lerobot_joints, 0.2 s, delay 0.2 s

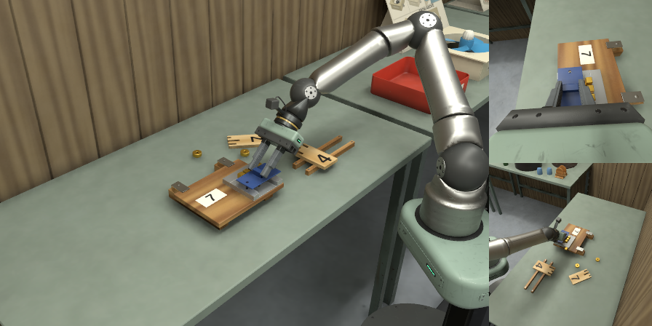R joints 99 53 88 124 -29 24 -38, 503 -139 911, 62 42 -67, 56 -83 0, 31. Torso joints 395. Base. Camera 764 920 1641, -17 -82 -55, -98 21 0
{"j1.pos": 99.1, "j2.pos": 53.1, "j3.pos": 87.5, "j4.pos": 123.9, "j5.pos": -29.3, "j6.pos": 24.5, "j7.pos": -38.0, "grip.pos": 28, "t1.pos": 395.0, "forward.pos": 0.0, "left.pos": 0.0, "turn_left.pos": 0.0}

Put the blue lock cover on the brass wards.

{"j1.pos": 98.8, "j2.pos": 53.3, "j3.pos": 86.8, "j4.pos": 124.1, "j5.pos": -29.6, "j6.pos": 23.9, "j7.pos": -38.2, "grip.pos": 0, "t1.pos": 395.0, "forward.pos": -0.1, "left.pos": 0.0, "turn_left.pos": 0.0}
